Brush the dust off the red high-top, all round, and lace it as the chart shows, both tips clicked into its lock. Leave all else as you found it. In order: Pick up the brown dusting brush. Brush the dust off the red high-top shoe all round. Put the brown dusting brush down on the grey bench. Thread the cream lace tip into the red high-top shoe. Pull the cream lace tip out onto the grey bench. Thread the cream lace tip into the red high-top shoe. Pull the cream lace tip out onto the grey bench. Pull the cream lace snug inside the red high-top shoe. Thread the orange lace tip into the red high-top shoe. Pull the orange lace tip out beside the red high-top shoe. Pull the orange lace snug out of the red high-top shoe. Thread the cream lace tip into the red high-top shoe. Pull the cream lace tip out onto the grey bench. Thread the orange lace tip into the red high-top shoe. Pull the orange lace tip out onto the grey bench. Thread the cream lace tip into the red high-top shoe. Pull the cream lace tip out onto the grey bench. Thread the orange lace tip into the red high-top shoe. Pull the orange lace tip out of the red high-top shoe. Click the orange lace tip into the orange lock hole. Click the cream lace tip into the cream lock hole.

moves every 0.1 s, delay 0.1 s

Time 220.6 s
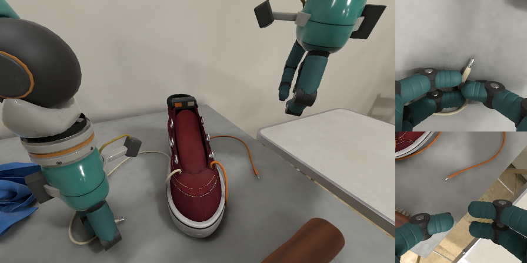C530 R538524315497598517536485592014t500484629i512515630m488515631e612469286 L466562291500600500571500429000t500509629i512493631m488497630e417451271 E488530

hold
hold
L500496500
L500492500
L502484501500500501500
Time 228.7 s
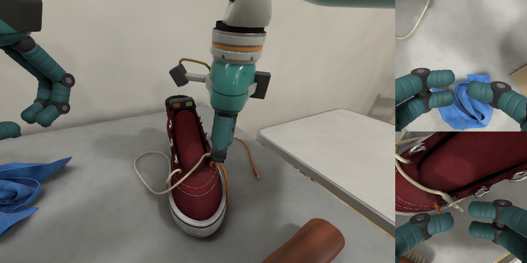C530 R511542311494599511524491597014t500484629i512515630m488515631e589484296 L453521296498600509470508405012t500515630i512486630m488486630e398431253 E488530

R501508499504510508500
R498508500502504504500
R498507501
R498505501
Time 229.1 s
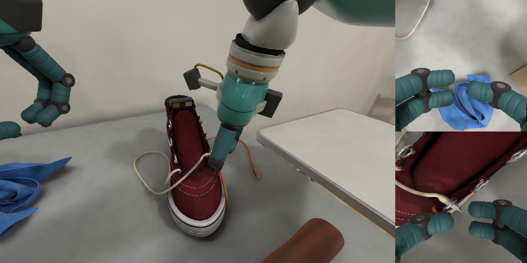C530 R511545310485597517538490592014t500484629i512515630m488515631e594488293 L453521296498600509470508405012t500515630i512486630m488486630e398431253 E488530

hold
Rt500499501
hold
hold
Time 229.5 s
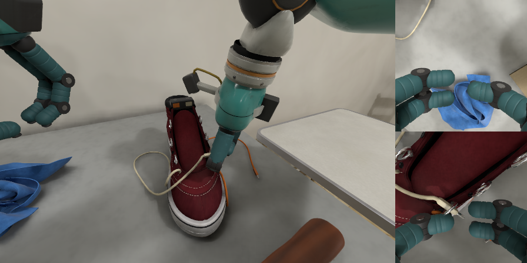C530 R510546311484597516537491592014t500484629i512515630m488515631e594488293 L453521296498600509470508405012t500515630i512486630m488486630e398431253 E488530

Rt500505500i500495500m500495500
hold
Rt500505500i500495500m500495500
Rt500504500i500495500m500495500
Rt500503500i500495500m500495500
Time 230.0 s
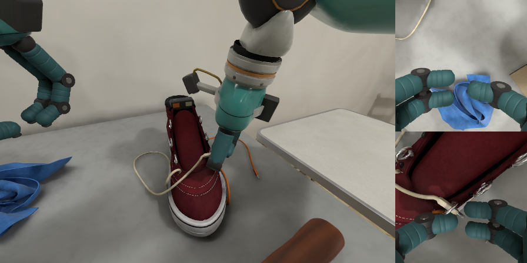C530 R510546311484597516537491592005t500489629i512510631m488511631e594488293 L453521296498600509470508405012t500515630i512486630m488486630e398431253 E488530

Rt500504500i500495500m500495500
Rt500504500i500495500m500495500
Rt500499500i500499500m500495500
Rt500501499i500498499m500499499
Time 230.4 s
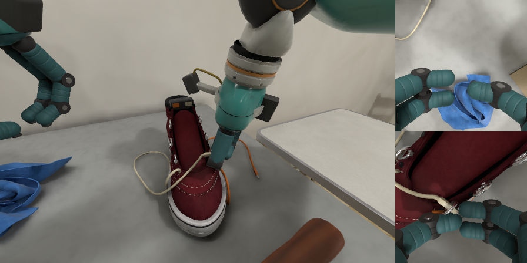C530 R510546311484597516537490592000t500492630i512506631m488505631e594488293 L453521296498600509470508405012t500515630i512486630m488486630e398431253 E488530

Rt500505497i500495498m500497498
Rt500509495i500493496m500495496
Rt500509494i500492495m500494496
hold
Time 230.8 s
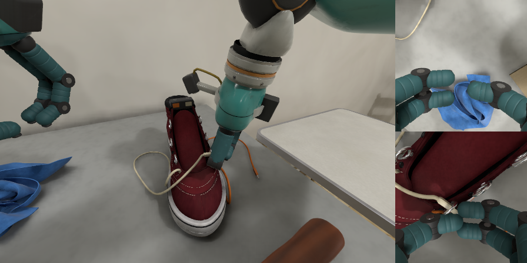C530 R510546311484597516537490592000t500494629i512505631m488502630e594488293 L453521296498600509470508405012t500515630i512486630m488486630e398431253 E488530

Ri500493496
Rt500504498i500496498m500497499
Rt500502499i500498500m500499500
R500500500
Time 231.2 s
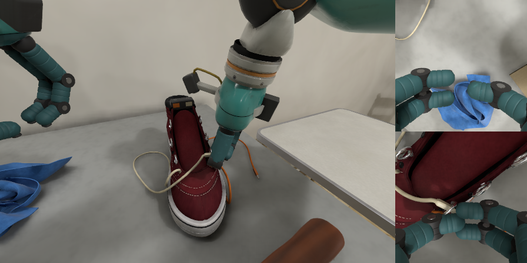C530 R511546311484597516537490592000t500495628i512504630m488502629e594488293 L453521296498600509470508405012t500515630i512486630m488486630e398431253 E488530

R501499501501498499500
R501498502501496498500
R502497503502495498500
R502496503502495498500
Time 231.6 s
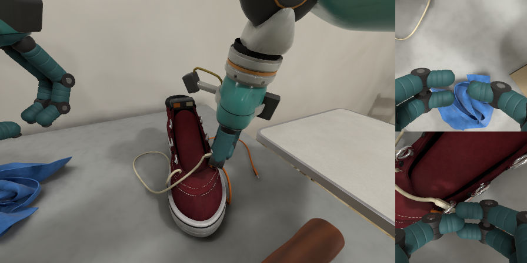C530 R511545311485597517534489593000t500494629i512503630m488502630e594488293 L453521296498600509470508405012t500515630i512486630m488486630e398431253 E488530

R503496503502495498500i500498499
R502497503
R501499502500498499500t500503498i500497499m500498499
hold
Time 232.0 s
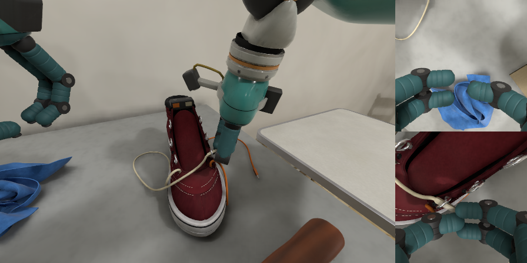C530 R512544312486597518528486595000t500494629i512503630m488502630e594486293 L453521296498600509470508405012t500515630i512486630m488486630e398431253 E488530

Rt500502499i500499499m500500499
hold
hold
R501499501m500499499
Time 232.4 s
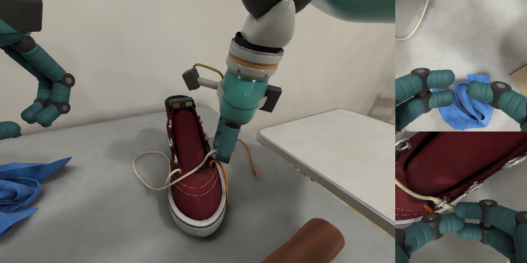C530 R512544313487597518527486595000t500495629i512503630m488503630e594486293 L453521296498600509470508405012t500515630i512486630m488486630e398431253 E488530

R503499503
R505498506
R507497508
R510495511
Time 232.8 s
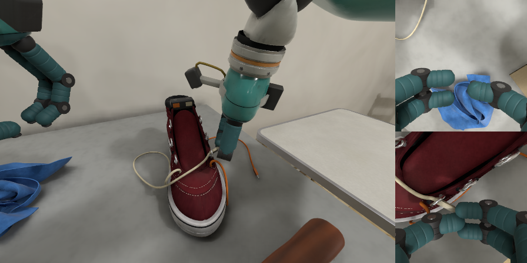C530 R513544314487597518527486595000t500495629i512503630m488503630e595485293 L453521296498600509470508405012t500515630i512486630m488486630e398431253 E488530

R513494513
R515493513500499498500
R515492511499498497500
R513492508498497497500
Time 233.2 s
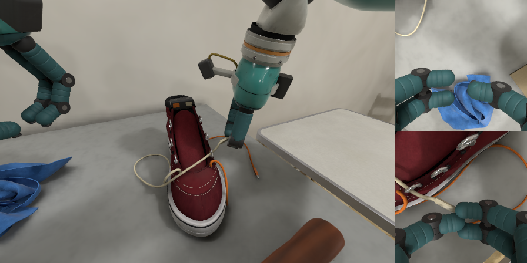C530 R518541319488598518526486595000t500495629i512503630m488503630e599483292 L453521296498600509470508405012t500515630i512486630m488486630e398431253 E488530

R509494505498497497500
R505497502
R502499501499500499500
hold
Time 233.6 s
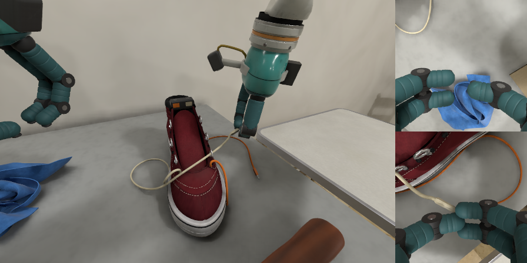C530 R522539321491598515522487597000t500495629i512503630m488503630e600480292 L453521296498600509470508405012t500515630i512486630m488486630e398431253 E488530

hold
R505492499503501498500
R511482498507503496500
R518470497511506494500e509478499
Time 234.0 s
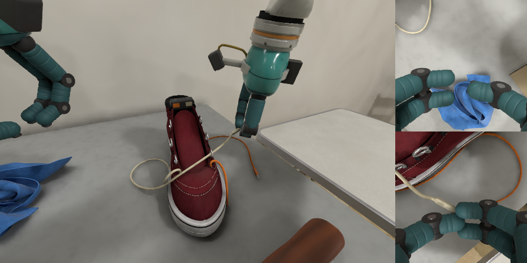C530 R523538321491599515523487597000t500495629i512503630m488503630e600479292 L453521296498600509470508405012t500515630i512486630m488486630e398431253 E488530

R524461496514508492500 L502500500500501500500
R527457496516509491500t500503498m500498499 L510502502499506500500
R526458496516509492500i500498498m500497499 L521505505499513501500
R521467497513507494500t500504497i500497498 L536509508499522501500
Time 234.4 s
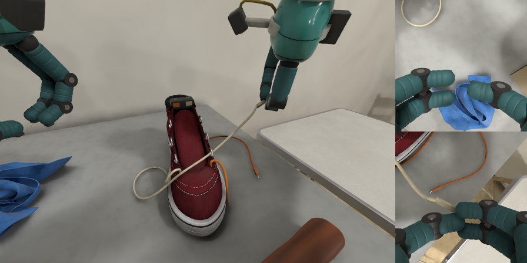C530 R533522320505593535530465589000t500495629i512503630m488503630e605469291 L455522296498600508466507406012t500515630i512486630m488486630e399431254 E488530

R514477498509504495500i500496498m500496498 L547511510498530502500e537509529
R507489500504502497500t500504498i500497499m500497499 L553512511498533502500e543511530
Rt500502499i500498499m500499499 L554511511498533501500e544514527
R501500500i500499499m500499500 L549513509498531501500e540517522
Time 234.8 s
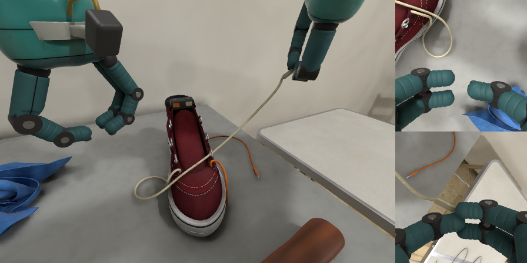C530 R540511320514587548533451581000t500495629i512503630m488502630e606463290 L470525299498600507437504422012t500515630i512486630m488486630e414435266 E488530

Rt500501499 L542514509499527500500e535517517
L527517506500517500500
R499501500500500500500 L513519502500508500500
R499500500 L503516501
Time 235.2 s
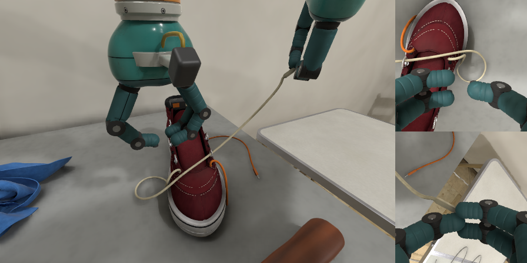C530 R540511320514587547533451580000t500495629i512503630m488503630e606463290 L490531303499600505411501455012t500515630i512486630m488486630e429443274 E488530

L500512500
L500506500
hold
hold
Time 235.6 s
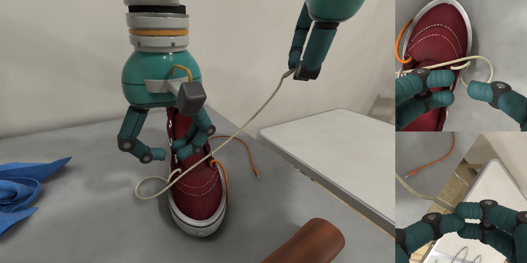C530 R540511320515587548533450580000t500495629i512503630m488503630e606463290 L491537304499600505409501458012t500515630i512486630m488486630e430446275 E488530

hold
R507493502 L499502500
R516485505 L499504500
R528475509 L500505500
R536469511 L500505500
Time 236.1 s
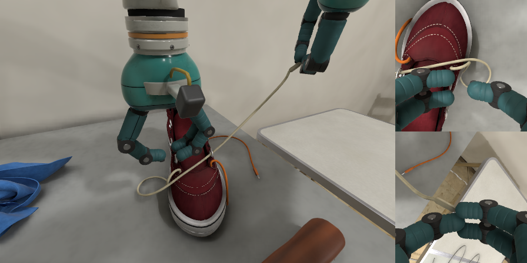C530 R543508321514587548533450580000t500495629i512503630m488503630e610461288 L491538304499600505409501458012t500515630i512486630m488486630e430447275 E488530

R540464512 L500503501
R540463512
R540463513 L500500500
R540464513e519478470
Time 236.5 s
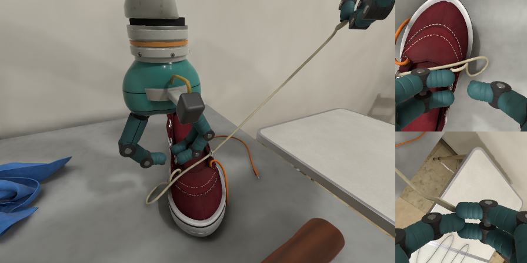C530 R559494326514587548533451580000t500495629i512503630m488503630e622452276 L491540304499600505409501458012t500515630i512486630m488486630e430448275 E488530

R540464512
R541463512
R541463513t500502499i500498499
R539465512m500498499
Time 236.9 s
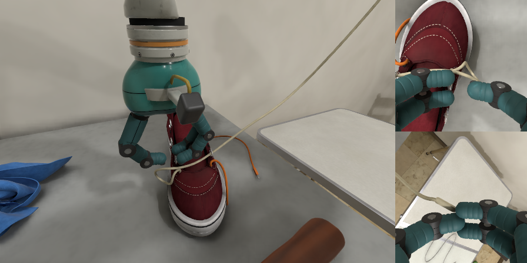C530 R577478331514587548533451580000t500495629i512503630m488503630e629444263 L491540304499600505409501458012t500515630i512486630m488486630e430448275 E488530

R535469511
R530473509
R524478507
R520482506
